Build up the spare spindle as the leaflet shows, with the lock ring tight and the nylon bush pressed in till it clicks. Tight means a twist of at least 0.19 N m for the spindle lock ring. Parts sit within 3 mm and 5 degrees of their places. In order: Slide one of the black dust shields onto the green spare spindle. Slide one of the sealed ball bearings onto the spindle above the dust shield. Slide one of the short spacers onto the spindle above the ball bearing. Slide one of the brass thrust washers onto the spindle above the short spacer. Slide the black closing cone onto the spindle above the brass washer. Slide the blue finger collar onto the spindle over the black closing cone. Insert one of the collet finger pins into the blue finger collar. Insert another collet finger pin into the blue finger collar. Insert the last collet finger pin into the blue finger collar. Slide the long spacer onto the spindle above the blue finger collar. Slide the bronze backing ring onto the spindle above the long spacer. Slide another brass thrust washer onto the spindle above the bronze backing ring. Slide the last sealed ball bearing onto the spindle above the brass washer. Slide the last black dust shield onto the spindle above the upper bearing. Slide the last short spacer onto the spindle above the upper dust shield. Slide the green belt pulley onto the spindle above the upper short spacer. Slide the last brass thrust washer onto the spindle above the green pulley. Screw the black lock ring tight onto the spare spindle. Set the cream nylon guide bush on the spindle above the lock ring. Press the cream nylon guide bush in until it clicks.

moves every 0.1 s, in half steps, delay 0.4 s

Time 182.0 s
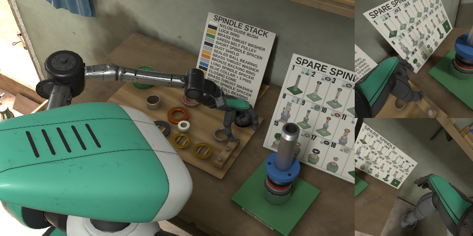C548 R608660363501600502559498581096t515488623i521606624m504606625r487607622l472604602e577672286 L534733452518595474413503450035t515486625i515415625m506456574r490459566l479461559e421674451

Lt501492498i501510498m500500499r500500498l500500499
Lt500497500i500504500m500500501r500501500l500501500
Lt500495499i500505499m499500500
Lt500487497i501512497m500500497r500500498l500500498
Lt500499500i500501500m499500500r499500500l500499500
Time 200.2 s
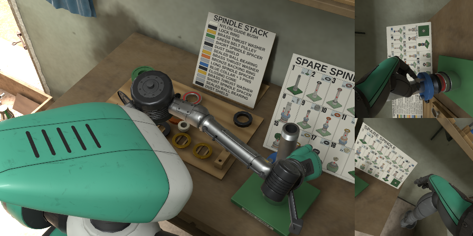C548 R608660363501600501559498581096t515488623i521606624m504606625r487607622l472604602e577672286 L561712401484576563403501474002t516467624i516443625m507455562r490457556l478458551e480667419

L494504498
hold
hold
L498498499
hold
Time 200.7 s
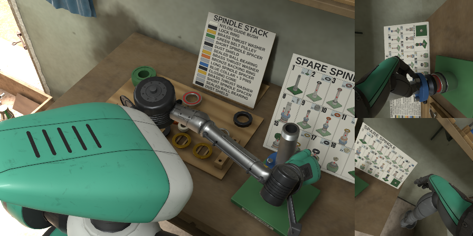C548 R608660363501600501559498581096t515488623i521606624m504606625r487607622l472604602e577672286 L561717401484576563403501474002t516467624i516443625m507455562r490457556l478458551e481672420

Lt500492498i501508498
Lt500497499i500503499
Lt500501500i500499500
hold
Lt500502500i500498500
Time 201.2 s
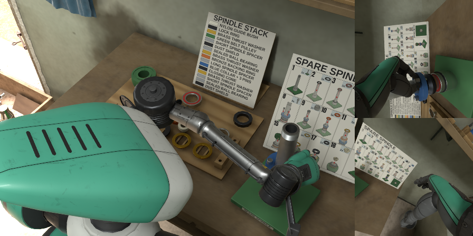C548 R608660363501600501559498581096t515488623i521606624m504606625r487607622l472604602e577672286 L560717401484576563403501474002t516467624i516443625m507455562r490457556l478458551e480672420

Lt500502500i500498500
Lt500506500i499493500m500500502r500501501l500501501
Li499493500r501503503l500500503
Lt500503500m500501507r500502506l500501503
Li500497500m500501504r500501505l501502506
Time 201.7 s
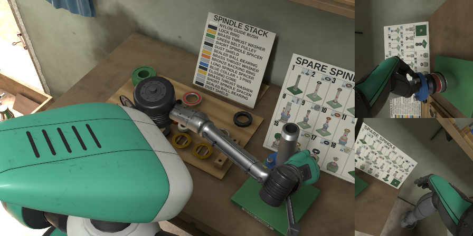C548 R608660363501600501559498581096t515488623i521606624m504606625r487607622l472604602e577672286 L560717401484576563403501474006t515469624i516441626m507455562r490457556l478458551e480672420

Lm499501507
Lm499500505r500500502l500500503
L498496499m499500505r500500502l500500502
L500486497m500500502r500500502
L499474492m500500502r500500502
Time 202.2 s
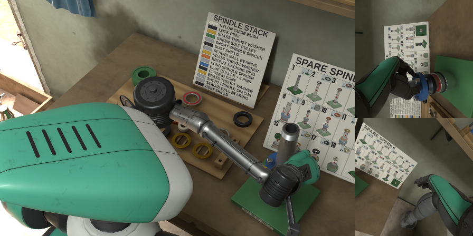C548 R608660363501600501559498581096t515488623i521606624m504606625r487607622l472604602e577672286 L560717401484576563403501474014t515474624i515433626m507456568r490460561l478460555e480672420

L489472477496504499500r500500502l501500501
L476476465490508497500
L449488478479514495500e459494550
L423500501467518494500e429506582
L408514535460520494500e391524607
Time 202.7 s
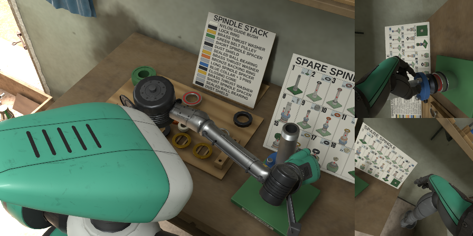C548 R608660363501600501559498581096t515488623i521606624m504606625r487607622l472604602e577672286 L560713400484576563403501474014t515474624i515432626m506457574r490460565l478461559e480671420

L406526558456520496500
L418532579455520497500
L431540593456520500500
L449544606457518501500
L461546612460514501500
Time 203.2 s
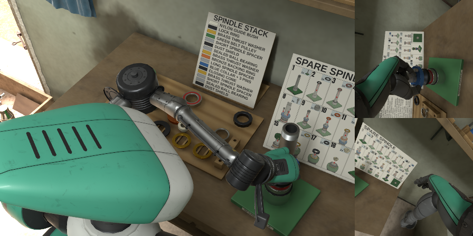C548 R608660363501600502559498581096t515488623i521606624m504606625r487607622l472604602e577672286 L545714399497590544401502488014t515474624i515432626m506457574r490460566l479461560e460675440

L475548617462510502500e400534509
L484550619464508502500e430526502
L491544612467504501500
L495540600472502502500
L495530580477500501500
